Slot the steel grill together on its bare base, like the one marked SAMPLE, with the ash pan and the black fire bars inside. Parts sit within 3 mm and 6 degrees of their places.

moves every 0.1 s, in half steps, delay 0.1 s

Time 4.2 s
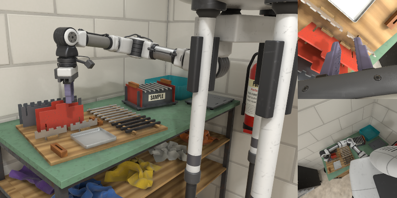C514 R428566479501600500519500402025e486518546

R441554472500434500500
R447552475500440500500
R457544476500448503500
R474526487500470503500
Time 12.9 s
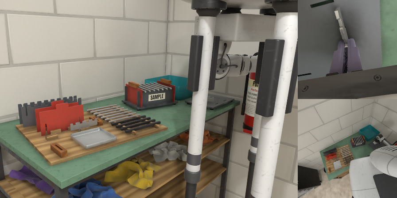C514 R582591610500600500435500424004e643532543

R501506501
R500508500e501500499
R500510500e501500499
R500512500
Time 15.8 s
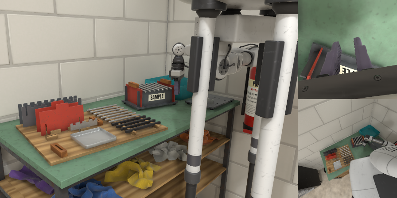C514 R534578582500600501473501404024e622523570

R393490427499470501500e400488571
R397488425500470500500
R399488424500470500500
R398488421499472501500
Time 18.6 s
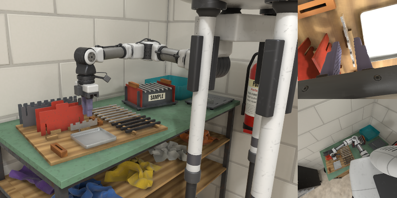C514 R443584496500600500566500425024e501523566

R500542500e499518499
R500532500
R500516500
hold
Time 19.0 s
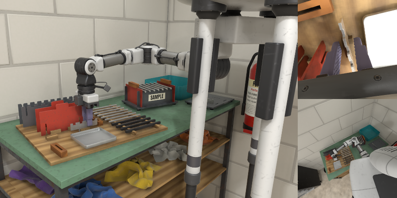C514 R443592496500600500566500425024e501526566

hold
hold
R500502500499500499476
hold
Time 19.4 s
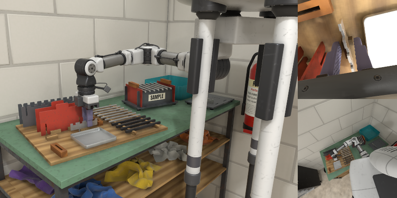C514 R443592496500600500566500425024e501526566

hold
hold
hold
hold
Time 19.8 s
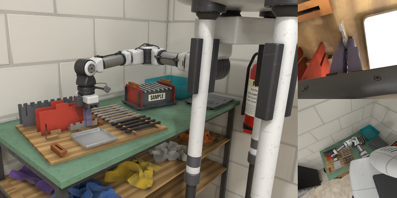C514 R443592496500600500566499425004e501526566

R500496500
R500478500
R501458501
R503446503
R506440508
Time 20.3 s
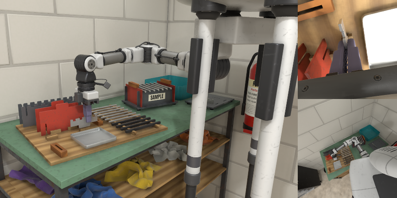C514 R443587496500600500566500425004e501524566

R519430523500504500500e528462520
R537418540500510500500e546452532
R553412558500516500500e565450542
R563416567500518500500e579458547
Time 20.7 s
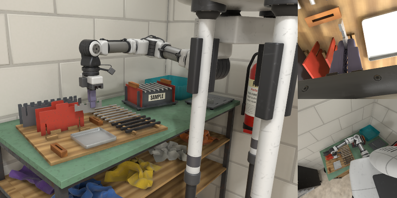C514 R448572502500600499563500422004e507517570

R575438581500522500500e598470554
R588464591501524499500e614486557
R594484596501526499500e626498555
R596490596499526499500e634504547
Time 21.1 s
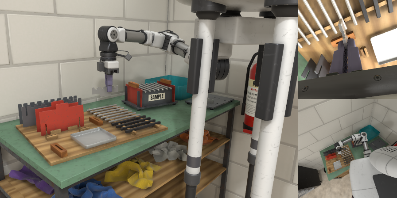C514 R464560519499600500550500413004e526511581

R596492596499524499500e641504537
R598492595501524499500
R598492592501526499500
R598490592500526500500
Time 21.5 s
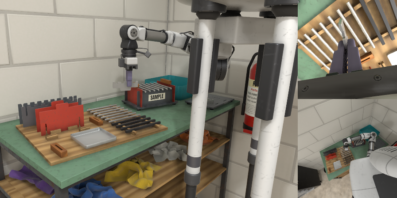C514 R485558541499600500531500405004e561512589

R601490592499526499500e647514490
R602490590499526499500e652482470
R600490589501526499500e647474457
R602490587501526499500e633496452
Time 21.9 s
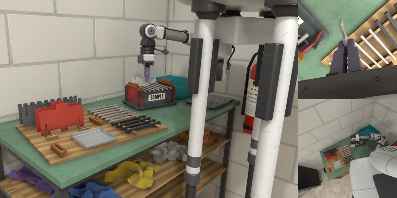C514 R505556560500600500514500401004e592511585

R603492586500526500500e621504444
R603494586500526500500e617484431
R605496584501526499500e604486430
R606496583501524499500e588506435
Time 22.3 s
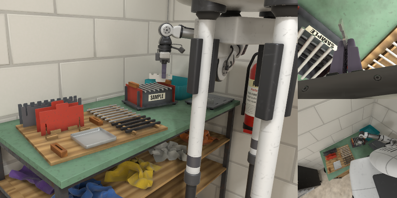C514 R524555575500600500498500400004e611511576

R606498583500524500500e577516438
R607500582500526500500e569488430
R607500579501526499500e556480435
R609500577501526499500e545490443
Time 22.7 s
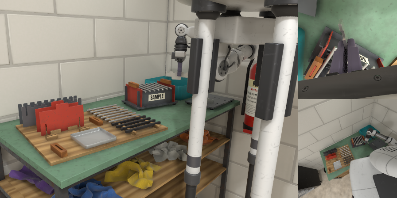C514 R548555594500600500478500403004e630510559

R606510577501526499500e537512458
R607522576500524500500e530518465
R601540570500522500500e526528472
R600556566501522499500e523532475
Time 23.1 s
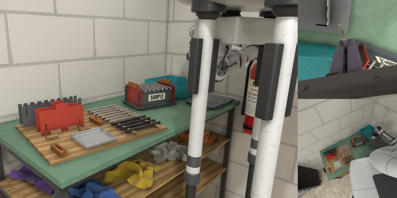C514 R569559610500600499461499408004e637514551

R597564563501522499500e517538485
R598564565501522499500e512538490
R598564565501522499500e508536494
R600564563503522500500e504532498
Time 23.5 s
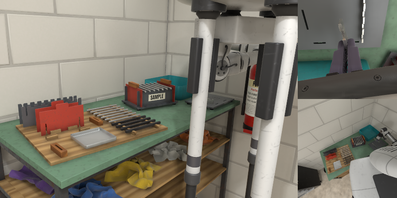C514 R590573623500600499447500415004e640521548

R597558561503522500500e501530501
R590554557500522500500e495528511
R562550539500514500500e493522513
R530546523501506499500
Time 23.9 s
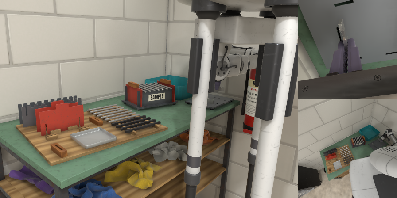C514 R607583633500600499436499423004e640526549

R509530508501502499500
hold
R499500501
hold
hold
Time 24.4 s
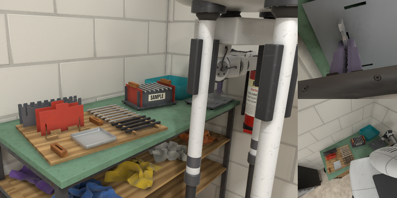C514 R609588635500600500435500424004e640529550

hold
R499502499
R499506499
R499510499
R499510499501500501500
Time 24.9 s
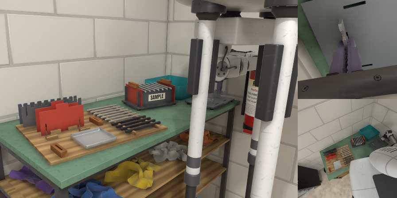C514 R608588635500600500435500424004e639529550

R499510499
R501508499
R501506501
R501504501
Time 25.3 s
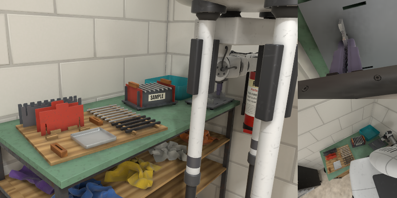C514 R608590635500600500435500424004e640530549

R501502501
R501502501
R501504501
R500506500
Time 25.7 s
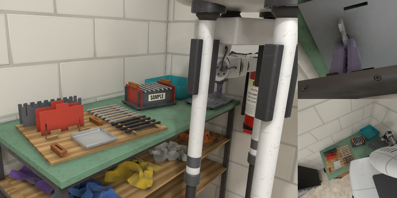C514 R609591635500600500435500424004e640531550

R500510500
R500512500
R500512500
R500506500
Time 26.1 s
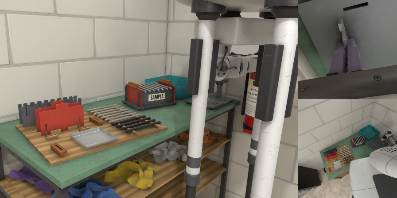C514 R609594635500600500435500424004e640532549

hold
hold
R500500500500500500510
hold
hold
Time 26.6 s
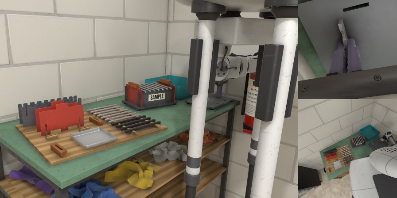C514 R609594635500600500435500424008e640532549

hold
R500492500
R500464500
R490440496500498500504
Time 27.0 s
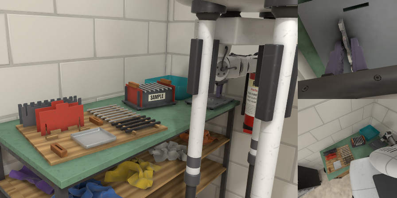C514 R609593635500600500435500424014e640532549

R464436480500492500500e501464499
R431452463500486500500e504470493
R405478446499480499500e503480494
R389500437499478499500e500500500
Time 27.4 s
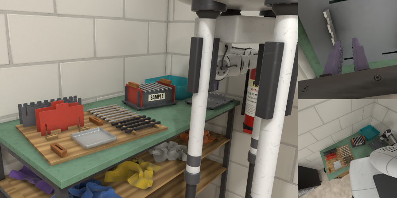C514 R599582630500600501440501420018e640526549

R382504433499476501500e495504509
R382500430499476501500e492500514
R382500427499474501500e486498520
R383500426500474500500e482500527
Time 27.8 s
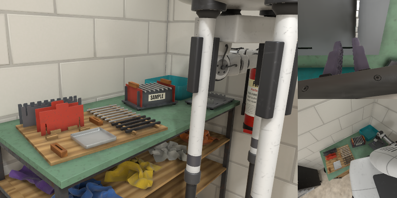C514 R576582616500600500455500411018e640526550

R384502424499476501500e477502533
R386496426499476501500e469492542
R387502422499474501500e459498549
R389498420500474500500e454500555
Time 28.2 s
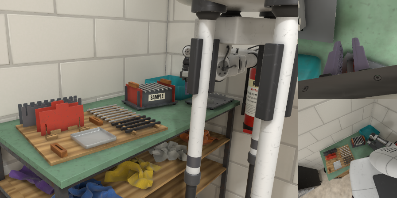C514 R550582598500600500473500404018e632525559

R391502417500476500500e444498560
R393500416499476501500e435496563
R394502414499474501500e421496566
R394500414499474501500e412498568
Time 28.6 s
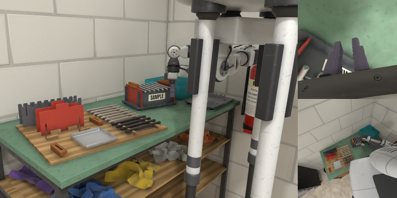C514 R528582580500600500491500400018e619524572

R395502413500476500500e397496568
R397500411499476501500e386496563
R399500408499474501500e376496556
R399500408499474501500e364496548
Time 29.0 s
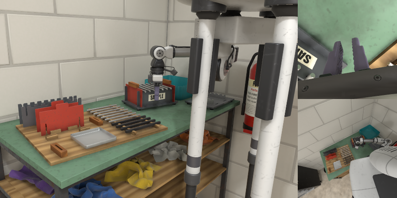C514 R508582562500600500509500400018e596523585

R401500407500476500500
R404502404500476500500
R405504403499476501500
R406504401499474501500e349502501
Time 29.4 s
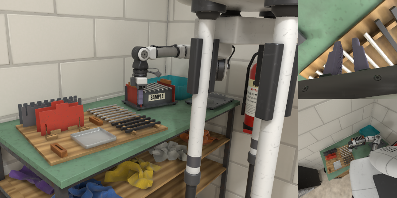C514 R490582544500600500524500403018e572522590

R408504400499474501500e347496485
R408504397500474500500e351494475
R410504397500476500500e353502461
R412504395499476501500e361502449
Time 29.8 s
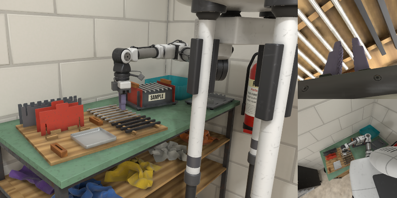C514 R470583521501600500543500410018e533522585

R413504394499476501500
R415504392499476501500
R417504392499476501500e386506423
R423504398500476503500e398500418
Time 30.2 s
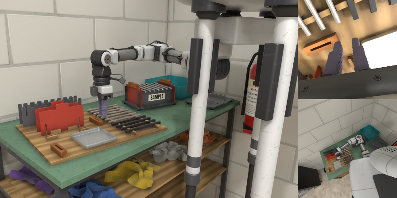C514 R453584499501600499557499418018e508523571

R436504416500480503500
R456502439500484500500
R478500471
hold
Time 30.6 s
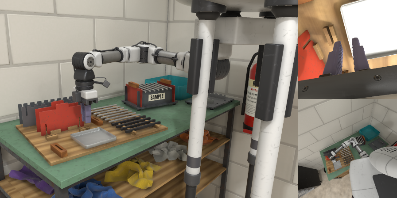C514 R443585485501600500566500425018e495524559

hold
hold
R500502500
hold
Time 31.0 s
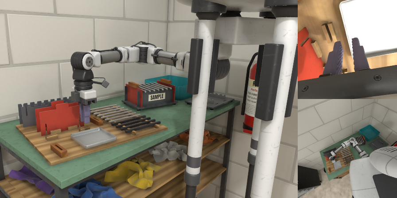C514 R443585485500600500566500425018e496524560

R500502500
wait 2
R500518500e500502503
R500534500
R500544500
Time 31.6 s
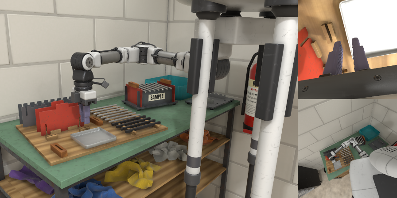C514 R443587485501600500566499425018e495525560

R500544500
R499534501
R500526500
R500514500
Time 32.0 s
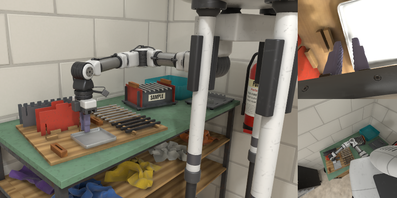C514 R443594485501600500566499425018e495529560

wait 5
R500498500
hold
hold
hold
R500500500499500501482
hold
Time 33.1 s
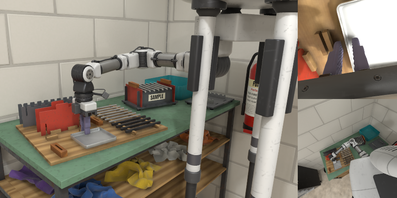C514 R443596485500600500566500425018e495529560

hold
hold
hold
hold
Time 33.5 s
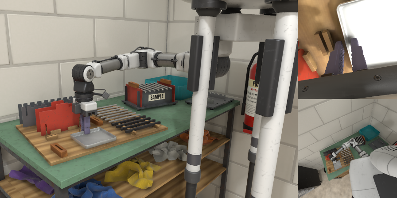C514 R443596485500600499566499425003e496530560

hold
hold
R500490500
R500470500e500478500
R503454506
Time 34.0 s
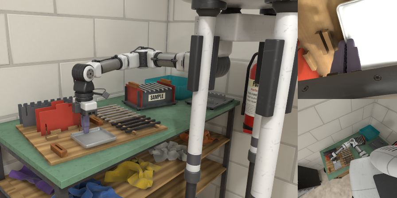C514 R443594485500600499566500425003e496529560

R509446511
R525452532
R549462562501498499500e556478555
R569472587e583480572
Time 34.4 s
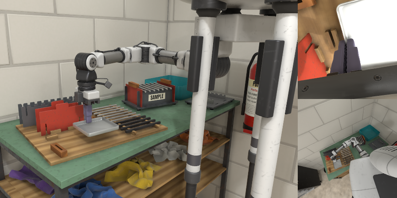C514 R448584492500600500567500425003e502523566

R579476597500498500500e600484577
R584478598499498499500e614488574
R585476599499496499500
R587478601
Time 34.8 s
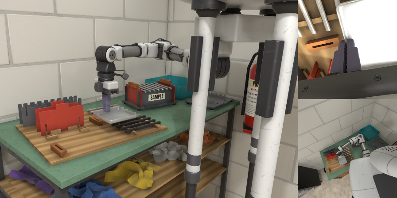C514 R464579512499600499568500427003e524520581

R587476601501498499500e633492548
R585478599501498499500e636492537
R587478598e642498527
R588480599500498497500e649502517
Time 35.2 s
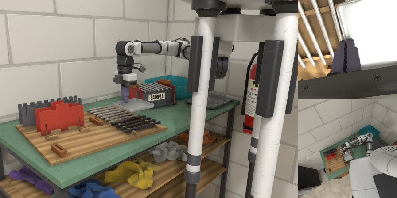C514 R479575530499600500569500428003e545519589

R589478598501496499500e650502504
R588476596e645504491
R589478595e642508480
R589478595499498499500e633508469
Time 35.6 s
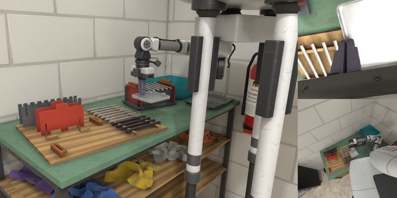C514 R499570552499600500570501429003e582521589

R589476595e625506461
R589476595501498499500e615498454
R592478595501498499500e611472443
R592478595501496499500e596474442
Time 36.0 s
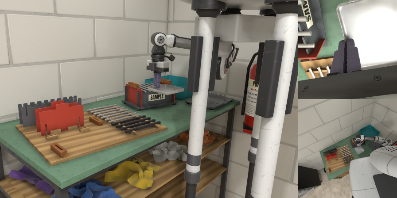C514 R515566570499600500572501430003e601522583

R592476592e583486444
R592478592500498500500e575476441
R595482592500498500500e562472443
R596486590e552488450
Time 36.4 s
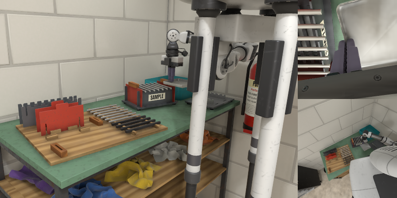C514 R534561589499600500573501432003e620517571

R595494589501498499500e541510462
R595510589501498499500e530516471
R592530586500496497500e525522477
R587548582e519528482
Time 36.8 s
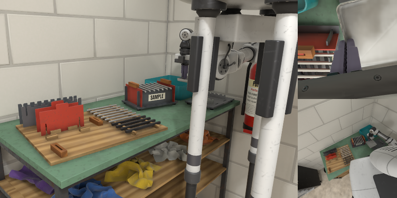C514 R553562607500600500574500433003e629517562

R584562577500498500500e517538485
R583568575e512538490
R583572575501498499500e505538494
R576568568e503532500
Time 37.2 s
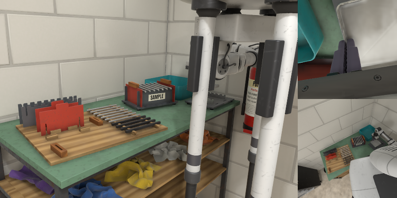C514 R573576625500600500575500434003e633525558

R563562559501498499500e497530503
R541552538e497522503
R516556518e496526504
R500546506
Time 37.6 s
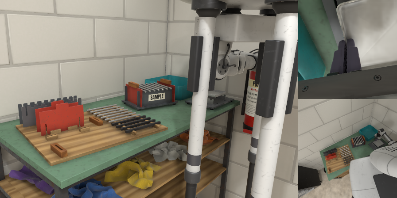C514 R582588634500600500576500435003e633531558

R496524502
hold
hold
hold
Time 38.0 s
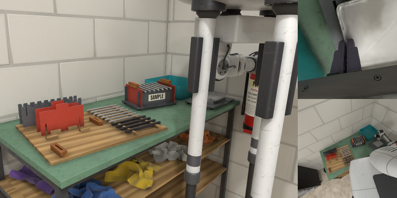C514 R582591634500600501576500435003e633533558

R500504500
R500510500
R500514500
R500514500
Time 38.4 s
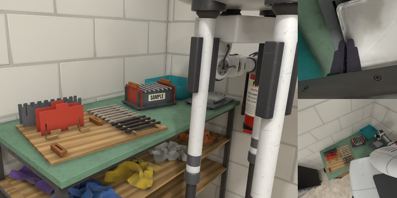C514 R582592634500600501576500435003e633533558

R500512500
R500510500
R500506500
hold
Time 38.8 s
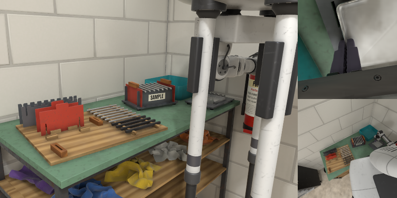C514 R582594634500600500576500435003e633535558

hold
R500504500500500500510
R500504500500500500509
hold
R500502500
